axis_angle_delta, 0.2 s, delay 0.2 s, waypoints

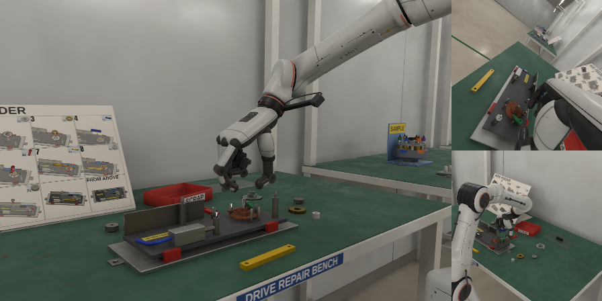R 457 415 74, -1 1 -100, -21 98 1, 28, tips 23 32 155, 24 101 157, 9 62 105, -14 57 94, -31 56 84. Camera -282 726 259, 94 -33 -12, -33 -94 0

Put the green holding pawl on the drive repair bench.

position: 0.0 0.0 -0.6; gripper: 1.2; thumb: 0.1 1.0 0.0; index: 0.1 -1.2 0.0; middle: 0.0 0.0 0.0; ring: 0.0 0.0 0.0; little: 0.0 0.0 0.0
